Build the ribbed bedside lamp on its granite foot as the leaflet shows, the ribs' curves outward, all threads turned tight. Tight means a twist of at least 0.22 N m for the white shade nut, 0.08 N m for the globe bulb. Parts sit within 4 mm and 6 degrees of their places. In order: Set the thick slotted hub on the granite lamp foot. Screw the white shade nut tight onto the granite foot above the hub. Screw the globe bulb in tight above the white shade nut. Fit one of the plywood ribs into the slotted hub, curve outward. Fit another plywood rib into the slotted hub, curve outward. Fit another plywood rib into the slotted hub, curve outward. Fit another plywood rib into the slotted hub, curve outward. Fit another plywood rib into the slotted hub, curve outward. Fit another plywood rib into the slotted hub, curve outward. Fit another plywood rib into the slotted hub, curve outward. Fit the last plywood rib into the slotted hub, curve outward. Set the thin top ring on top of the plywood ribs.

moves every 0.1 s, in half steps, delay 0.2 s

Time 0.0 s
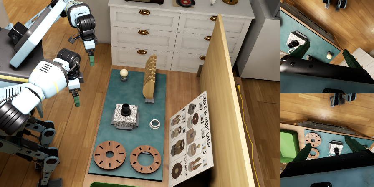C548 R438739459500600499471501596110e397695395 L444746533500600500470500595110e403707596

hold
R500494500 L500494500e504504501
R499482499e493480502 L499480499e513508501
R497466500501500499500e487462502 L499464499501500499500e514500500
R497452500e486450503 L497452500e510488495
R497440500500500497500e485444505 L496440499500500497500e505478491
R497448500e489448503 L499448499e500474492
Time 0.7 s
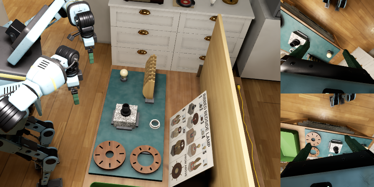C548 R438734459501600500471500596110e396691395 L444739533501600500470500595110e405708596

R497456500e490448502 L500456500e497468492
R499460499e490448502 L500460500e494466492
R500456500e489446503 L499456499e491464489
R500460500e489446503 L499460499e488466489
R500460500e489446506 L500462500e487468488
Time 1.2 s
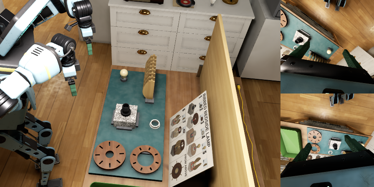C548 R437720459502600500471501596110e392676396 L443725532502600500470500595110e404700594

R503466500e490448507 L501470501e487474488
R506484503500500503500e497452509 L506486503500500503500e487484488
R509500503e507474507 L507502504e494498492
R507506501499500501500 L506508503500500503500
hold
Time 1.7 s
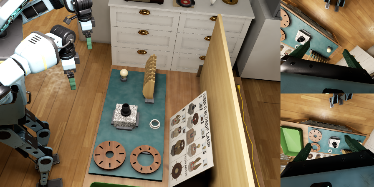C548 R437712459501600500471500596110e390662398 L444717532501600500470500595110e401692590

hold
R497492500501500499500
R497496500
B502500494
B506500483
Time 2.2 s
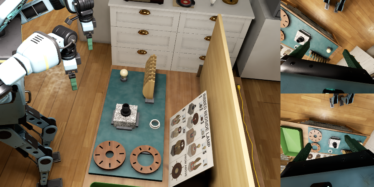C548 R438713459500600499471501596110e391661399 L444719533500600500470500595110e401693590

B511500471
B516500460
B520500450
B523500441
B526500433
